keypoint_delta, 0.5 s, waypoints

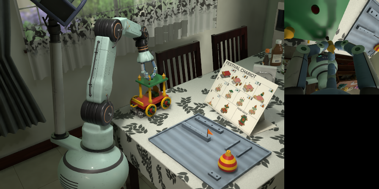R -5 711 1556, 15 96 -21, 48 -26 -84, 17, tips 0 -17 146, 14 8 147, -14 8 147. Base. Camera 961, -3 47 88, 100 6 0

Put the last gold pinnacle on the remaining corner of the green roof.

R499509501508497486494504511t500505498i493496497m507497497 B500500500
